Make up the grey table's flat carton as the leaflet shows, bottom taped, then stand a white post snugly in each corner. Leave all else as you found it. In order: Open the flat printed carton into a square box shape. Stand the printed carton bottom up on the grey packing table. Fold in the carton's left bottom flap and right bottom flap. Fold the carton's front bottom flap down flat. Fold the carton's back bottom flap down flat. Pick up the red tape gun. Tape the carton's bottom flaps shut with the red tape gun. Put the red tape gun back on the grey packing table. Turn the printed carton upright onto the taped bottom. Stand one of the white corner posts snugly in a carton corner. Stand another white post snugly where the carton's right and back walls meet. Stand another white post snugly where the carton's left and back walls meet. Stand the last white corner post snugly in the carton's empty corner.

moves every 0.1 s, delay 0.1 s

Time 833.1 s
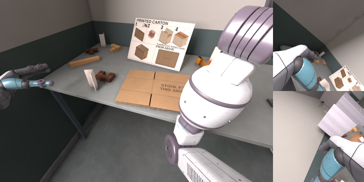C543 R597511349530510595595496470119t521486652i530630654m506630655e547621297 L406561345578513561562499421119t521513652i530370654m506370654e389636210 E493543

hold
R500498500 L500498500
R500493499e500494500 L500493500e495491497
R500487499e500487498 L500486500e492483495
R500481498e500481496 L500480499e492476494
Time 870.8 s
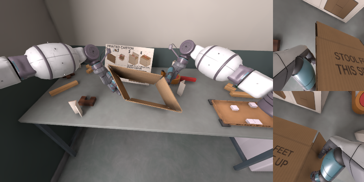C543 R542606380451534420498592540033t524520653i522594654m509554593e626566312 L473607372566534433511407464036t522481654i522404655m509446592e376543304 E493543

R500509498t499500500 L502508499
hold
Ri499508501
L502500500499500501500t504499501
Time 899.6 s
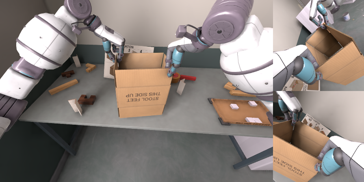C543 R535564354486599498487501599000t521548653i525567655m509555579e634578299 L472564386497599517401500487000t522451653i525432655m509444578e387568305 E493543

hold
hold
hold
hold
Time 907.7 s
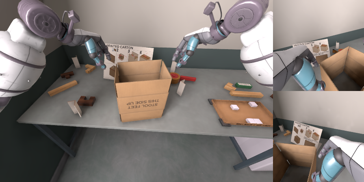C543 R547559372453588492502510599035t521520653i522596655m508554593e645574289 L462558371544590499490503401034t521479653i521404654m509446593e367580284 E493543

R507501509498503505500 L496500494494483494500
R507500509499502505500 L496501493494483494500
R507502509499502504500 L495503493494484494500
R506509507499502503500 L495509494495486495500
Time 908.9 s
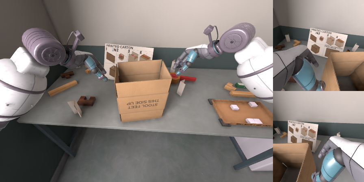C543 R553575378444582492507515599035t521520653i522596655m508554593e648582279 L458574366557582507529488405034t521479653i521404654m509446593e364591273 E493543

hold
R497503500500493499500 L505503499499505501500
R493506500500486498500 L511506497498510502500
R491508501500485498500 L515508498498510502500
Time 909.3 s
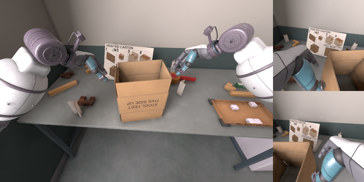C543 R552576378445583488501514599035t521520653i522596655m508554593e647582280 L459575366556583504525487404034t521479653i521404654m509446593e364591273 E493543

R489506501501487498500 L516506500499508502500
R487503499501492499500 L516503500499505501500
R484501497500496499500 L516500501500503501500
R483499497 L517500502
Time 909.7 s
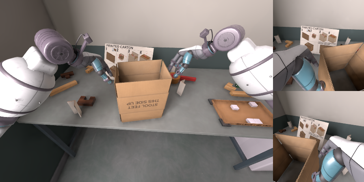C543 R547578378450584481486514598035t521520653i522596655m508554593e644584284 L466577365554584496516486402034t521479653i521404654m509446593e367591276 E493543

R482500497500500499500 L518500503500501501500
R481501497501500498500 L519501503499500502500e511497515
R480501497501499497500 L520501503500500503500
R480503497500499497500 L520503503500500503500
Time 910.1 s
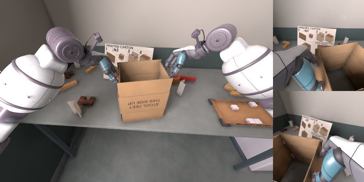C543 R540578376452586481485514598035t521520653i521597655m508554593e640585288 L473577366552585496515486402035t521480653i521404654m509446593e372591282 E493543

R479505497500499497500 L521505503500501503500
R479508497501499497500i500498500 L521508502499501503500
R480511497501499497500 L520511502499502503500
R482513497500499497500 L518513502500502503500i500501501
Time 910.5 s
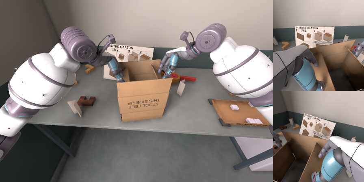C543 R532581375457588482486514598035t521520653i521597655m508554593e635586294 L481579368547588495516486402035t521480653i521404654m509446593e379590290 E493543

R484515497500498497500 L516515502500501504500
R486517498500498496500i500498500 L513517502499501504500
R489519498500499496500i501498500 L511519502499501504500
R492520499500499497500 L508521501499501503500
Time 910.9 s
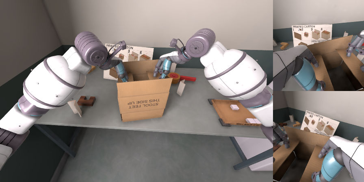C543 R527586375462590482486514598035t521520653i521596655m508554593e632588296 L486585369542590494515487402034t522480653i521405655m509446593e382591292 E493543

R494522499500499497500 L506522500499501503500
R497522500500499496500 L503522500499501504500
R499521500500499496500 L501521501499501504500
R500515500i499501500 L500515500i501499499
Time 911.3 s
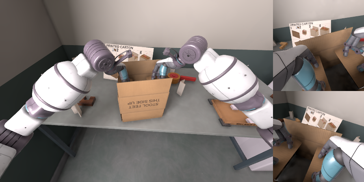C543 R525595374467593482485513598034t521520653i522594654m508554593e630591295 L488593369537593493515487402034t522480653i521405655m509446593e385593292 E493543

Le498499498
Ri499502500
hold
Ri499503500 Li499499500
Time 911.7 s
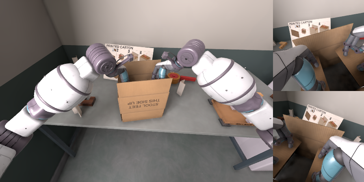C543 R525596374467593482485514598034t521520653i522594654m508554593e630591295 L488595369536593493515487402034t522480653i523405654m509446593e384593292 E493543

R501495501499500501500t501503500i500498500 L499495501500500499500t500504500i499495500
R502482501499501503500t500505500i500496500 L498481501500499497500t500507500i498490500
R503469501499501504500 L496469500500499495500t500510500i498485500
R506463501499501505500t500504500i500496500 L494463499500499495500t500511500i499483500
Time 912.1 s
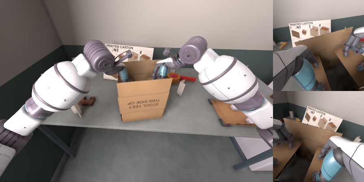C543 R525591374465592482485514598029t521523653i522592654m508554593e630591295 L488590369539592493515487402042t521485653i522398654m509446593e384593292 E493543

R508461500499501504500t500503500i500496500 L492462499500500496500t500511500i499482499
R509457500500500504500t500503500 L493458500501501497500t500511500i500486499
R508461498500500503500t500503500i500496500e505483507 L496461501501505498500t500511500i501494500e497480510
R507474496500500502500t500503500i500496500 L501474503502511500500t500511500i501497501
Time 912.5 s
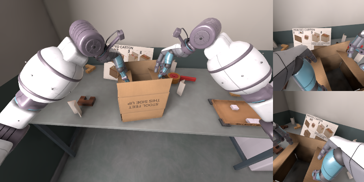C543 R528574374459589482485513598024t521527653i522588654m508554593e631585298 L485573368544590494513487402067t521498653i521377653m509446593e383587295 E493543

R505487493500500502500t500503500i500496500 L505488505503515501500t500511499i501496500
R504494492501500503500t500504500i501496500 L509495507504518502500t500510499i500494499
R505496491i501496500 L510496507504519502500
R505496491501500502500t500504500i501496500 L510497507504519502500
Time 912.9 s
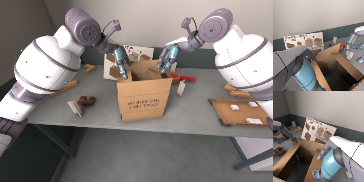C543 R530568371456588483485512598017t522531653i523583655m508554593e635582296 L488567370539591488488492401084t521513652i521371653m509446593e384582298 E493543

R504495490502500502500t500504500i500496500 L509497506504519502500
R504496490502500502500t500504500i500496500 L509497506504519501500
R504496491501500503500t500504500i500496500 L509497506504519501500
R504495491501500503500t499504500i500496500 L509497507504519502500
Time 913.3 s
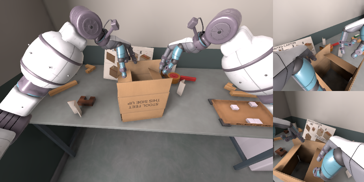C543 R532566368454587485485509598011t522535653i524578655m508554593e638582293 L491566373533593483464496407086t521514652i521370653m509446593e386580301 E493543

R505496491501500502500t499504500i500496500 L510497507504519502500
R505496491501500502500t500504500i501496500 L510497506504519502500
R504496491501500502500t500504500i500496500 L509497506504519502500
R504496491501500502500t500504500i500496500 L510496506504519502500
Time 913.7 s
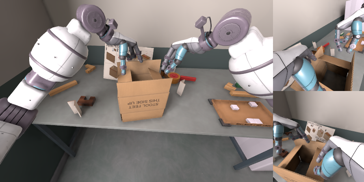C543 R534564364451586487485507599003t521540653i524573655m508554593e641582289 L495565375525595481440500420086t521514652i521370653m509446593e391578305 E493543

R504496491501500502500t500504500i500496500 L510497506504519502500
R505496490501500503500t500504500i501496500 L510496506504518502500
R504496490501500503500t500504500i501496500 L509497506504518502500
R504495491501500502500t500504500i501496500 L509497505504519502500
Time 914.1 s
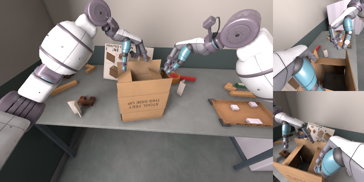C543 R535563360448585488485504599000t521545653i525569655m508554593e644582285 L498564377517597481420502440086t521514652i521370653m509446593e397575309 E493543

R504496491501500502500t500504500i500497500 L510497505504519503500
R505496491501500502500t500504500 L510497506504519503500
R505496490501500502500t500502499i500497499 L510497506504519502500
R504496491502500502500t501513495i502485495m500500497 L510497505504519502500
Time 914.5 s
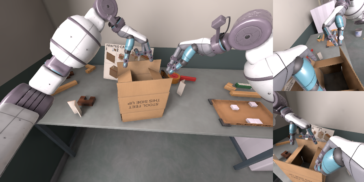C543 R537561356446583490485502599000t521549653i525566655m508554593e648581280 L502563380508598483407501465086t521514652i521370653m509446593e405570315 E493543

R503496492502500502500t502520492i504479491m500499496 L508506504503516502500
R502498495t501512496i502487495m500500496 L505521503502511502500
R500500497500500501500t501504499i501496499m500500496 L502534502501505501500e500513496
R498502500t500501499i500499500m500500496 L500536501
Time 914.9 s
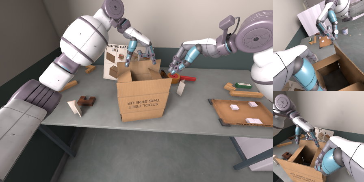C543 R538559353444582492485500599000t521549653i525564655m508554589e650580276 L505568382502599486401500484086t521514652i521370653m509446593e411569318 E493543

R497503500m500500496 L499533501
R496505499i501498499m500500497 L500531500500500500500
R496505499t501502499 L500529500
R497505500m501500500 L500528499
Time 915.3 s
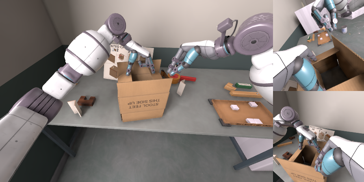C543 R537561353444582491485500599000t521548652i526565655m508554584e650581276 L505582382502599486401500485086t521514652i521370653m509446593e410576315 E493543

R497504500m500500501 L500524499
L500514500
R499501500
hold
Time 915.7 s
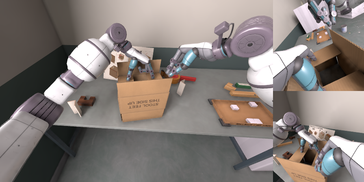C543 R536562353444582491485500599000t521548652i526565655m508554585e650582276 L505589382502599486401500485085t522514652i521371653m509446593e410580313 E493543

hold
Li501500500
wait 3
R500501500
R499508502
R498515503 Lt500500499i500501500
